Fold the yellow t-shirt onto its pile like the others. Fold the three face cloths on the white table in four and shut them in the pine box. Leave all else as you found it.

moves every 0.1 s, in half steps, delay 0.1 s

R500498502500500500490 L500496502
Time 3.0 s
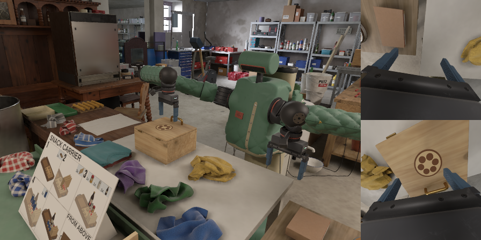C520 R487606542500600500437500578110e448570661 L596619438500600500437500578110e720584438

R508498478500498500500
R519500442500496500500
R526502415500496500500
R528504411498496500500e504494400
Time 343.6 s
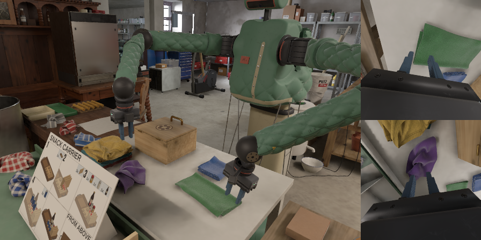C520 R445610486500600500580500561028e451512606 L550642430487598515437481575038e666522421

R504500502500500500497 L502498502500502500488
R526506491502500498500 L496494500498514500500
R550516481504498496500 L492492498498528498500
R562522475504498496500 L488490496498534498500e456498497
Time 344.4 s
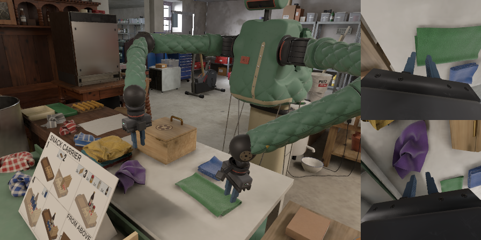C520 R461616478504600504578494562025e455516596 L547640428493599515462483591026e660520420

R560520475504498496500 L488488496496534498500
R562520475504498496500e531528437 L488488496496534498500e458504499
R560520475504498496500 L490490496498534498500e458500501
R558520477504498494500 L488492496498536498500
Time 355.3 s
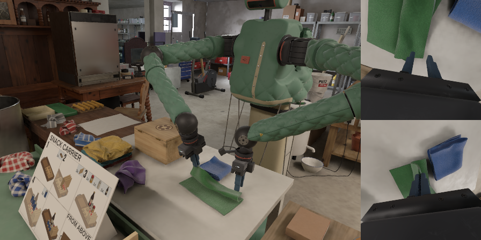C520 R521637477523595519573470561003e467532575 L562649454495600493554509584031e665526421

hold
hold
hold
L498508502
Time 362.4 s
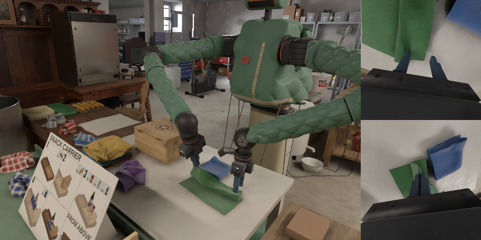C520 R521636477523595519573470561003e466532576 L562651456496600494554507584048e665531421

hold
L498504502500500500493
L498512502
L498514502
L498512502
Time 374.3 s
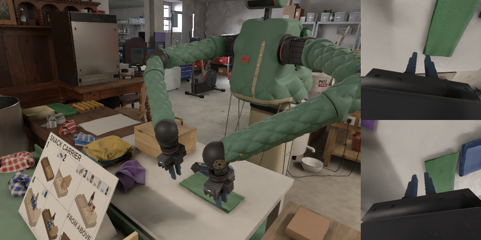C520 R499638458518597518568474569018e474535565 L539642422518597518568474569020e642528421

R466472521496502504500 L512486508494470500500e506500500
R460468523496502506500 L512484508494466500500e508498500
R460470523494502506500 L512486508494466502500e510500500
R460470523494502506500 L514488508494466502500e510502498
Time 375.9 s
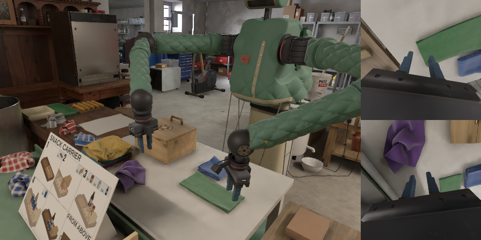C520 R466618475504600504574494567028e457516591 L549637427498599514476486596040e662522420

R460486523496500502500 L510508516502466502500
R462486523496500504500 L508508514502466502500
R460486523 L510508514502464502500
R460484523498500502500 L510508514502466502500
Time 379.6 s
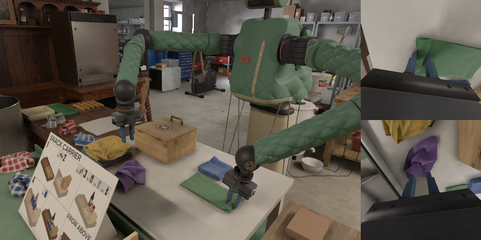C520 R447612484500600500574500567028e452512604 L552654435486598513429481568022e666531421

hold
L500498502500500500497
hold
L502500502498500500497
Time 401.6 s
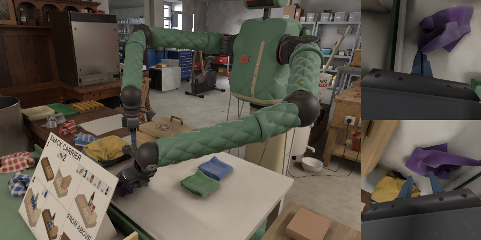C520 R452619490500600500522500402041e452506604 L455636438459582540575506566003e600556437

L462466509490492508500e460498519
L460468505490492508500e456498521
L458472499492492508500e454502525
L460476495492492508500e452502525
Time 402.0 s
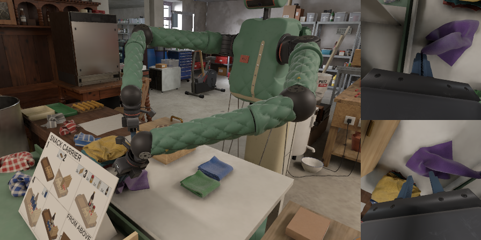C520 R452619490500600500522500402041e452506604 L447630439452582532571514569003e597552438

L474482499494494504500e460504523
hold
hold
hold
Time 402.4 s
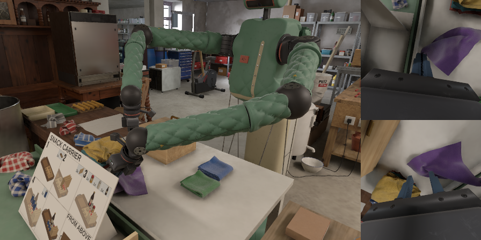C520 R452619490500600500522500402041e452506604 L442627438449581528568518571003e593550439

hold
hold
hold
L500496504
hold
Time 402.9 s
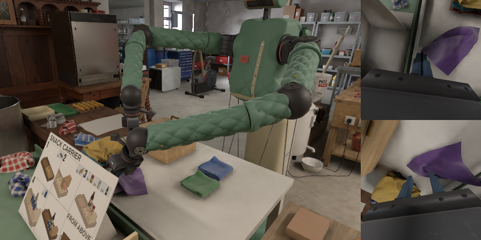C520 R452619490500600500522500402041e452506604 L442627438449581528568518571003e593550439

hold
hold
L502496502
R500498504500492502500 L500504508496500498500
R498502506500478502500 L494518516492500494500
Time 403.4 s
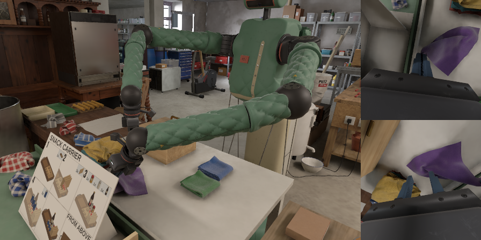C520 R452619490500600500522500403041e452506604 L442628438449581528568518571003e593550439

R496506508500470500500 L490528524490498492500
R494506510500468500500 L491530526488498490500
R494506508500466500500e502526488 L491532526486498490500
R494506508500466500500e502526490 L490530524486498490500
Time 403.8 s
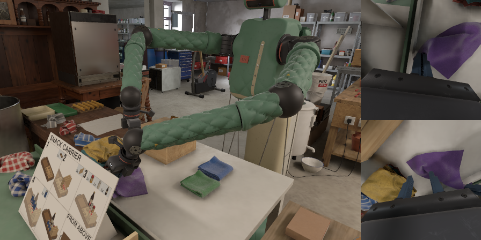C520 R451620491500600500544500410041e452507606 L440635443454586521569519570003e588550442

R496506508500466500500e502526490 L490530524488500490500
R496506508500466500500 L492530522488500490500
R496502504500474500500 L494522518490498494500
R500500504500488500500 L498508510
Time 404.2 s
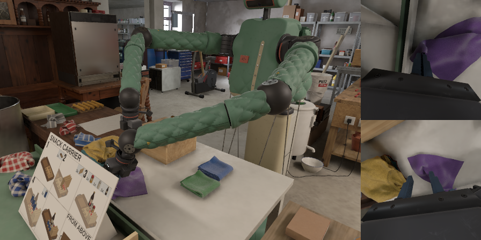C520 R449622492500600500565500424041e451509607 L437642447461591513570520569003e581549446

hold
hold
hold
hold
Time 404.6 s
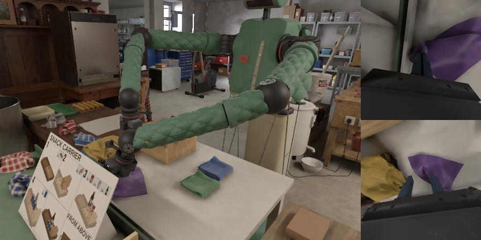C520 R449622493500600500567500426041e451509607 L437643448461591512569521569003e580549447

L502496502500500500517
L504494502
hold
hold
hold
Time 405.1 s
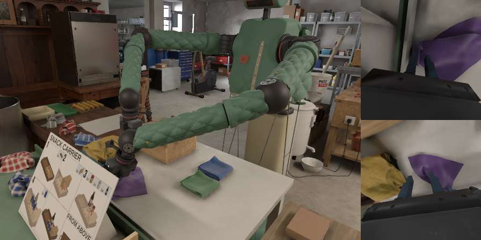C520 R449622493500600500567500426041e451509607 L437643448461591512569521569020e580549447

hold
hold
R500502504500484500500 L506486500
R500506506500470500500 L510474498e488498508
R500508508500466500500 L512470498
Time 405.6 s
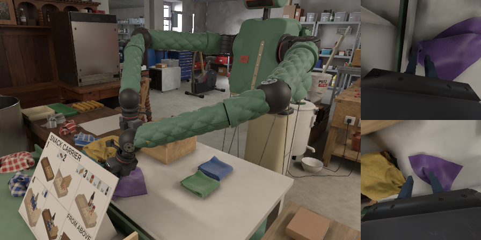C520 R449623493500600500573500432041e451510607 L438641448461591512569521569020e580548446

R502506508500466500500 L512470498
R502508508500466500500 L514472498
R500506506498466500500 L514474498500502498500
R500508506498464502500 L516478500498504496500
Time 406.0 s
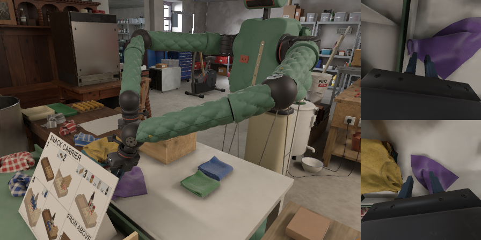C520 R449625494500600500588500453041e450512608 L440636447461591512570521569020e583544444

R500508508500466502500 L520482502496506494500
R500508510500466502500 L524486502494510492500
R500508510498466502500e502520492 L526490501492512490500
R502508510498466502500 L526492503492512488500
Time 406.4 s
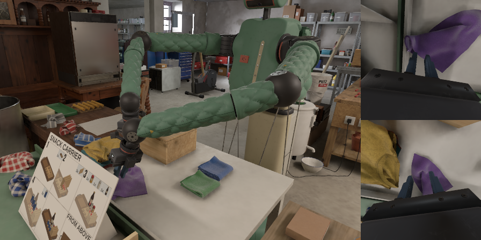C520 R448628496499600499597501477041e450514610 L444633447466593511575520564020e585541442

R500508508500466502500 L528492503492512488500
R500510508500466502500 L528492503492512488500
R500510508498464502500 L526490501492512488500
R500510510498466502500 L526490503492512488500
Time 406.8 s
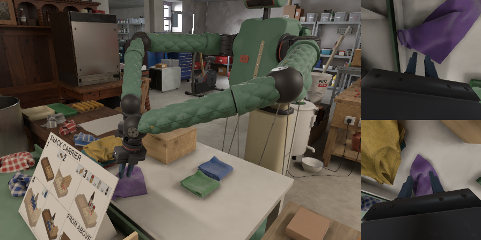C520 R448630497498600498600502504041e449515611 L450632447475597508582516555020e585537441

R500510510500468502500 L528494505494512490500e482498510
R502512510500466502500 L528502509494512490500
R504516510500464502500 L528512513492514490500
R504516510500466502500e502520488 L528518517492516492500
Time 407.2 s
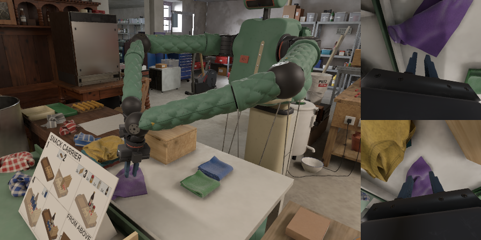C520 R448634499497600497596504529041e449517613 L456632448483599504588513547020e585534440

R504516508500466504500 L528516517494516492500
R504514508498466504500 L530516515494516492500
R504516510500466502500 L530516515494516492500
R502516510500466504500 L528516515494516492500
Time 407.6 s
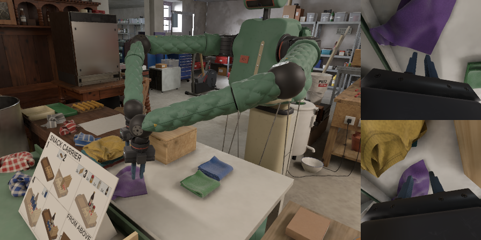C520 R449638501496600496585506553041e449519614 L462637452489599501593510535020e586534440

R502516508500468504500 L526514513494514492500e478512514
R502510506500480502500 L518508510496510494500
hold
L502498502500500500500
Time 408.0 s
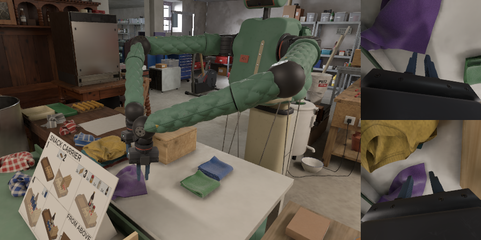C520 R449641502495600495573507568041e448520615 L466640454494600498596506526020e586533440

hold
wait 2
L504496500
hold
L502496500
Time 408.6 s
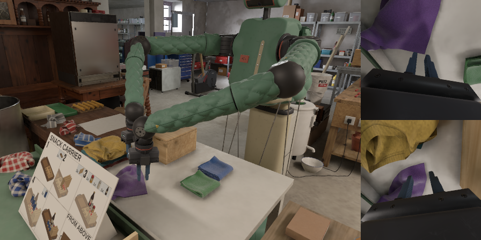C520 R449641502495600495573507568041e448520615 L466640454494600498596506526020e586533440

hold
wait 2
R500532498 L502536498500502502521
R498564496 L500572496500504502500
R498568496 L500578498500504500500
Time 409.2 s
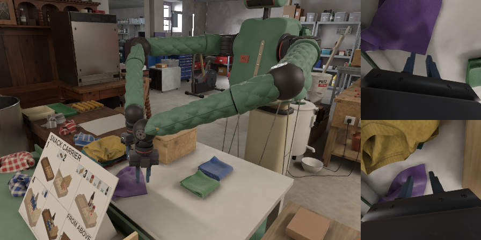C520 R448646502495600495573507568041e449522614 L466645453493600498597507525038e586535441

R496544496 L498548498
R500520500 L500522500
R504502502
hold
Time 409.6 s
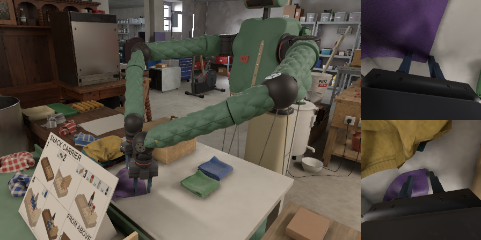C520 R447654501495600495573507568041e450529611 L465654453493600498597507524041e584543443

hold
hold
R502502502500500500497 L502500502500500500497
hold
hold
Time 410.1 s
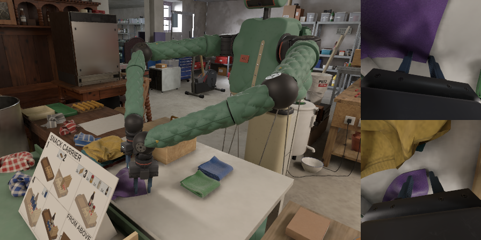C520 R448654501495600495573507568041e450530611 L465654453493600498597507524041e583543443

R502500500500500500497
L504500502500500500497
R502500502500500500497
L504500502500500500497
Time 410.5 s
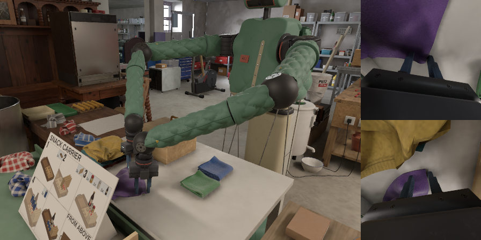C520 R448655501495600495573507568036e450530611 L465654453493600498597507524035e584543443

R504500502500500500497
L504500502500500500497
R504500502500500500497
L504500502500500498497
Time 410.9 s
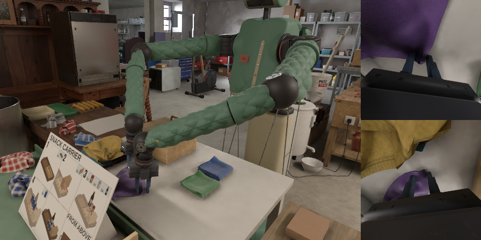C520 R448654501495600495573508568030e450530611 L465654453492600498597508524030e584543443

R504500502502500500497
L504500502500500498497
R504500502500500498497
L504500502500500500497
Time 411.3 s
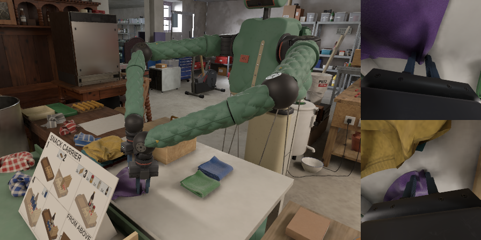C520 R448654501494600495573508568025e450529611 L465654453493600498597507524025e584543443

R504502504502500500497
R504502504502500500500 L504502502500500498497
R504500502500500500497
L504500502500500500497
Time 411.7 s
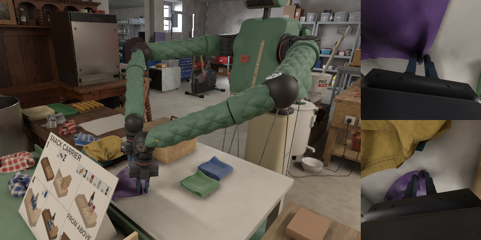C520 R448654501494600495573508568020e450530611 L465654453493600498597508524020e584543443

R502502504502500498497
L504502502500500498497
R504502502502500500497
L504502502500500498497
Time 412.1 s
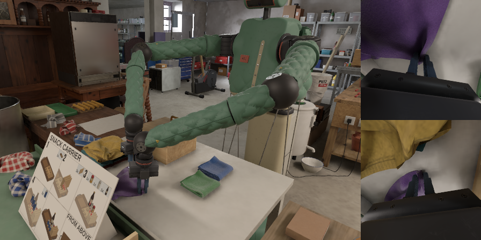C520 R448654501495600495573507568015e450530611 L465654453493600498597508524015e584543443

R504502504500500500497
L504502502500500500497
R504502504500500498497
L504502502500500498497
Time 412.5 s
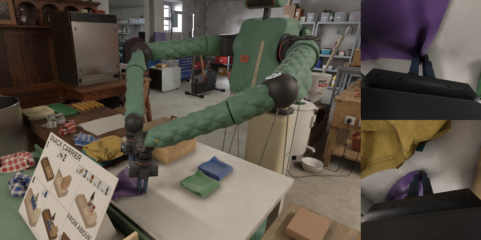C520 R448654501494600494573508568010e450530611 L465654453493600498597508524010e584543443

R502502502502500500500
hold
hold
hold
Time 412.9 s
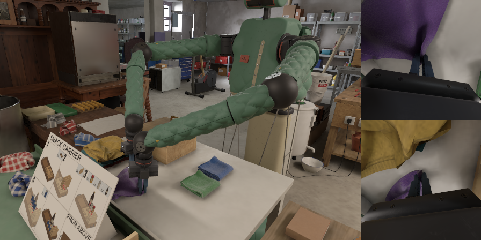C520 R448654501495600495573508568007e450530611 L465654453493600498597507524008e583543443

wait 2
R504470496500504498500 L508470496502496500500
R506438488500508498500 L510438490502492500500
R506420482502508498500 L510418486500490500500
R508420484502508498500 L510418488500490498500
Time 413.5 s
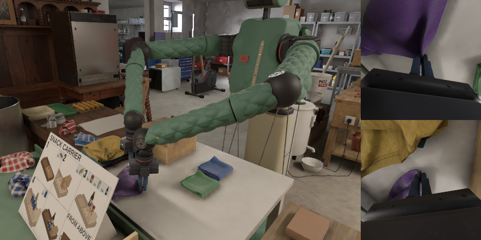C520 R448649499495600495575507566006e449527612 L465649452493600498596507527006e586540441

R506420482500508498500 L510420486502490498500e496476496
R504424480502508498500 L512426484502490498500e498476496
R501428474 L514428478502488498500e502476496
R501428466502502498500 L517428474502486496500
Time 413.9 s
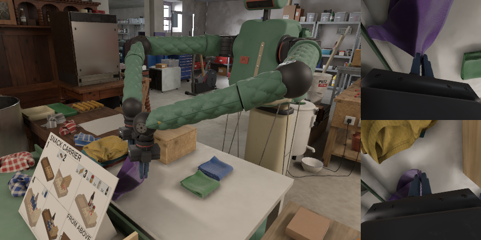C520 R449632495497600496579505561006e449519611 L468632448494600498594506534006e590531437

R503432464502500498500 L521432472502486496500
R505432464504500498500e517484456 L521432474500486496500
R501428464 L521430472500486496500e502478498
R501430464502500498500 L521428472502486496500e500476498
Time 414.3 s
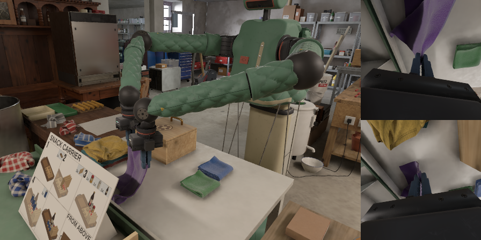C520 R449617487498600498580503561006e451512606 L471617442497600499590504544006e595524434

R503430464502498498500 L521430472502486496500e500478500
R505442462502498498500 L523442472502484496500e502486500
R507456448502496498500 L529454461500484498500e504492498
R511468438500490500500 L535466453500484498500
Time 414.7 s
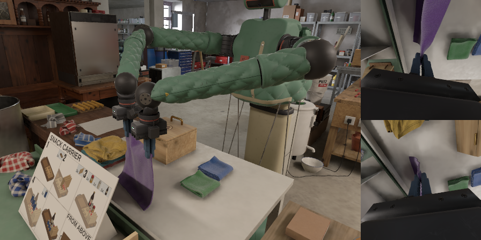C520 R449603478500600500579501561006e454506600 L476603435499600500584501554006e601516432

R515470432500488500500 L539472447500484498500
R515470432500490500500 L539472449500484500500
R515474434500490500500 L539474449500484500500e514500494
R513472434498490502500 L539472451500484500500
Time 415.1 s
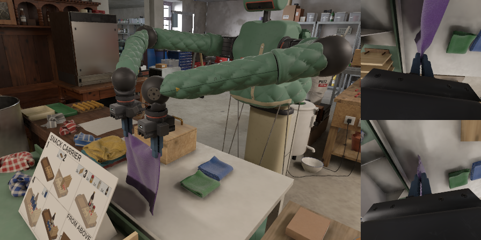C520 R452597463500600500574499567006e460507587 L484597424500600500577500563006e609513428

R513472434498490502500 L539470451500484500500
R513478440500490500500 L535476455500484500500
R507484464 L519482472498490500500
R502492490498498500500
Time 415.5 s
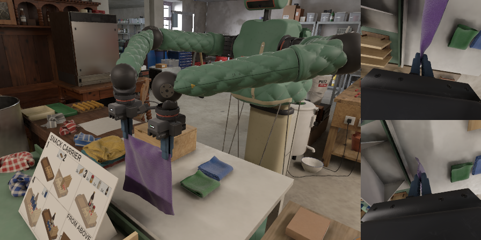C520 R455592448500600500569500573006e469508573 L492592412499600500569500573006e618511426

R498496506
L500494506500500498500
hold
hold
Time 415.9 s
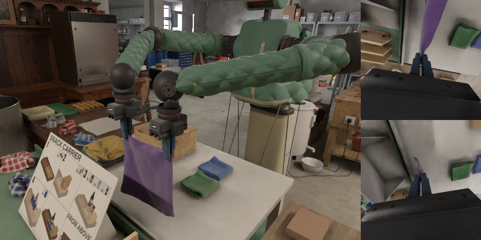C520 R455591447500600500568500573006e469508572 L493591411500600500568500573006e618511426

L502498502
hold
hold
hold
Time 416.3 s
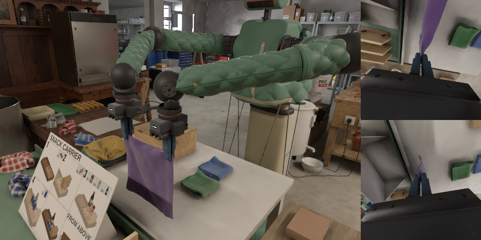C520 R455591446500600500568500573006e469508572 L493591411500600500568500574006e618511426

hold
hold
hold
hold
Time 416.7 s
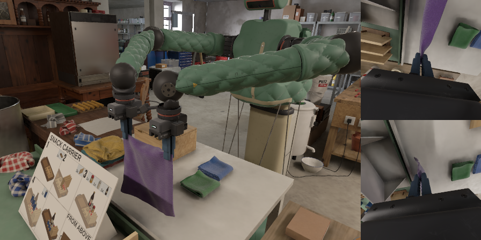C520 R455591446500600500568500573006e469508572 L493591411500600500568500573006e618511426

hold
hold
hold
hold
